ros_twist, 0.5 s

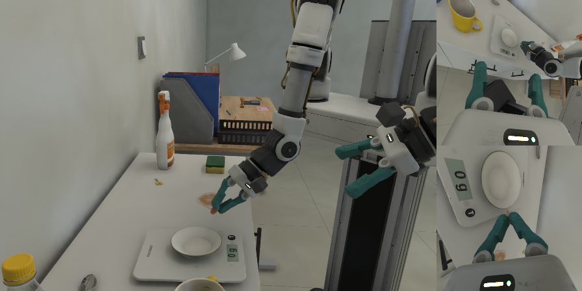R 451 -121 97, 64 -33 -69, 62 -30 72, 1. L 421 143 260, 32 -73 -61, -70 -62 37, 72. Camera 919 363 464, -65 -69 -32, -73 68 3

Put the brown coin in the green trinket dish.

right_twist: {linear: {x: 0.104, y: 0.020, z: -0.056}, angular: {x: 0.06, y: 0.09, z: 0.10}}
right_gripper: {position: 0.000}
left_twist: {linear: {x: 0.000, y: 0.000, z: 0.000}, angular: {x: 0.00, y: 0.00, z: 0.00}}
left_gripper: {position: 0.072}
